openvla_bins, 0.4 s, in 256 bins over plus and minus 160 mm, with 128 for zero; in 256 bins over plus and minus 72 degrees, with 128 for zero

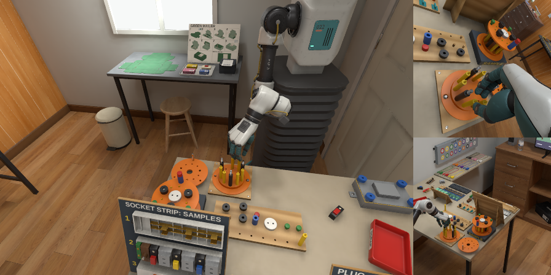R 129 66 789, 3 75 66, -78 43 -45, 14, tips 15 32 124, 24 61 125, 6 62 126, -10 40 64, -22 38 58. Base. Camera 685, -4 -76 -65

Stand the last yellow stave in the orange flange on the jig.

152 146 80 127 113 115 38 128 128 128 128 128 128 128 128 128 128 128 129 128 129 129 128 128 128
